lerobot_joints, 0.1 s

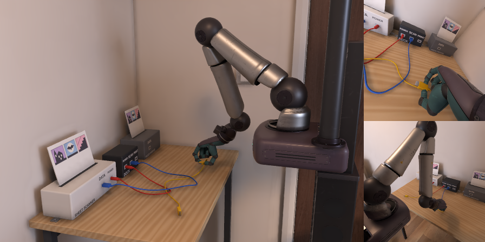R joints 11 55 -20 139 -26 -61 31, 377 -107 38, 15 16 -98, 93 -35 8, 3, tips 17 35 105, 20 61 107, 7 45 63, -10 43 56, -22 42 51. Torso joints 720. Base. Camera 8 1177 551, 33 -91 -24, -94 -33 -1
{"j1.pos": 11.1, "j2.pos": 54.9, "j3.pos": -20.2, "j4.pos": 139.2, "j5.pos": -26.4, "j6.pos": -60.7, "j7.pos": 30.8, "grip.pos": 3, "thumb_x.pos": 17.1, "thumb_y.pos": 34.8, "thumb_z.pos": 105.1, "index_x.pos": 20.2, "index_y.pos": 61.0, "index_z.pos": 107.2, "middle_x.pos": 6.5, "middle_y.pos": 44.8, "middle_z.pos": 62.7, "ring_x.pos": -9.8, "ring_y.pos": 42.6, "ring_z.pos": 55.6, "little_x.pos": -21.8, "little_y.pos": 41.9, "little_z.pos": 50.5, "t1.pos": 719.7, "forward.pos": 0.0, "left.pos": 0.0, "turn_left.pos": 0.0}

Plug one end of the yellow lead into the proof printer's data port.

{"j1.pos": 6.9, "j2.pos": 58.6, "j3.pos": -16.6, "j4.pos": 138.5, "j5.pos": -3.6, "j6.pos": -66.2, "j7.pos": 28.7, "grip.pos": 0, "thumb_x.pos": 20.4, "thumb_y.pos": 54.7, "thumb_z.pos": 93.2, "index_x.pos": 21.9, "index_y.pos": 41.2, "index_z.pos": 94.2, "middle_x.pos": 6.5, "middle_y.pos": 44.5, "middle_z.pos": 62.8, "ring_x.pos": -10.0, "ring_y.pos": 42.2, "ring_z.pos": 56.1, "little_x.pos": -21.4, "little_y.pos": 41.9, "little_z.pos": 50.5, "t1.pos": 719.7, "forward.pos": 0.0, "left.pos": 0.0, "turn_left.pos": 0.0}
